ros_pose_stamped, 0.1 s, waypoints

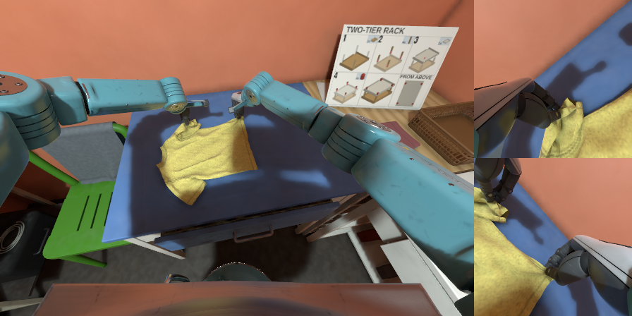R 698 -7 820, 5 2 -100, 93 36 5, 0, tips 16 46 122, 22 54 125, 4 52 123. L 671 198 815, 0 0 -100, -93 -36 0, 0, tips 15 -43 122, 21 -55 126, 5 -52 124. Base. Head 0 55. Camera 166 0 1289, 57 0 -82, 0 -100 0
right_pose: {position: {x: 0.6977, y: -0.0074, z: 0.8202}, orientation: {x: 0.564, y: 0.825, z: 0.021, w: 0.014}}
right_gripper: {position: 0.0000}
right_thumb: {thumb_x: 0.0159, thumb_y: 0.0458, thumb_z: 0.1217}
right_index: {index_x: 0.0218, index_y: 0.0539, index_z: 0.1252}
right_middle: {middle_x: 0.0035, middle_y: 0.0521, middle_z: 0.1232}
left_pose: {position: {x: 0.6713, y: 0.1978, z: 0.8151}, orientation: {x: 0.825, y: -0.565, z: -0.001, w: 0.000}}
left_gripper: {position: 0.0000}
left_thumb: {thumb_x: 0.0146, thumb_y: -0.0430, thumb_z: 0.1223}
left_index: {index_x: 0.0206, index_y: -0.0549, index_z: 0.1257}
left_middle: {middle_x: 0.0046, middle_y: -0.0518, middle_z: 0.1237}
base: {forward: 0.0000, left: 0.0000, turn_left: 0.000}
head: {pan: -0.001, tilt: 0.960}

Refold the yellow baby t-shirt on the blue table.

right_pose: {position: {x: 0.6970, y: -0.0074, z: 0.8207}, orientation: {x: 0.566, y: 0.824, z: 0.016, w: 0.013}}
right_thumb: {thumb_x: 0.0190, thumb_y: 0.0708, thumb_z: 0.1079}
right_index: {index_x: 0.0192, index_y: 0.0329, index_z: 0.1145}
right_middle: {middle_x: 0.0043, middle_y: 0.0456, middle_z: 0.1199}
left_pose: {position: {x: 0.6859, y: 0.2153, z: 0.8167}, orientation: {x: 0.818, y: -0.576, z: 0.011, w: -0.015}}
left_thumb: {thumb_x: 0.0198, thumb_y: -0.0701, thumb_z: 0.1083}
left_index: {index_x: 0.0195, index_y: -0.0308, index_z: 0.1136}
left_middle: {middle_x: 0.0050, middle_y: -0.0443, middle_z: 0.1202}
base: {forward: 0.0000, left: -0.0001, turn_left: 0.000}
head: {pan: 0.002, tilt: 0.953}
